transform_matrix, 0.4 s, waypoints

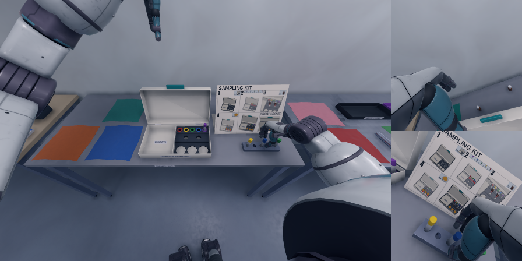R 448 -493 87, -1 1 -100, 97 -24 -1, 44, tips 21 26 153, 30 90 155, 6 90 154. L 785 -22 530, -1 0 -100, -100 0 1, 119, tips 22 14 152, 30 -130 154, 6 -130 154. Base. Head -14 50. Camera 130 -19 673, 62 -15 -77, -24 -97 0
right matrix: 0.244 0.970 -0.006 0.448 0.970 -0.244 0.009 -0.493 0.007 -0.008 -1.000 0.087; gripper: 0.044; thumb: 0.021 0.026 0.153; index: 0.030 0.090 0.155; middle: 0.006 0.090 0.154
left matrix: -0.002 -1.000 -0.005 0.785 -1.000 0.002 0.001 -0.022 -0.001 0.005 -1.000 0.530; gripper: 0.119; thumb: 0.022 0.014 0.152; index: 0.030 -0.130 0.154; middle: 0.006 -0.130 0.154
base: 0.000 0.000 0.000
head: -0.244 0.873

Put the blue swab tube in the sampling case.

right matrix: 0.244 0.970 0.003 0.450 0.970 -0.244 0.007 -0.495 0.007 0.001 -1.000 0.086; gripper: 0.031; thumb: 0.022 0.033 0.153; index: 0.030 0.082 0.155; middle: 0.006 0.083 0.154
head: -0.245 0.873
